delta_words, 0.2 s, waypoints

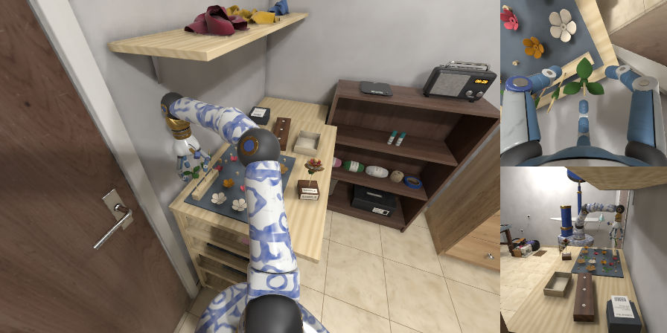R -215 502 571, 4 100 -3, -99 4 -15, 74, tips 0 -45 147, 39 22 147, -39 22 147. Base. Camera 1504, 0 65 76, 100 0 0

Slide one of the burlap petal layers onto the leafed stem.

R up 3 open 1t500500500i500500500m500500501 B500500500
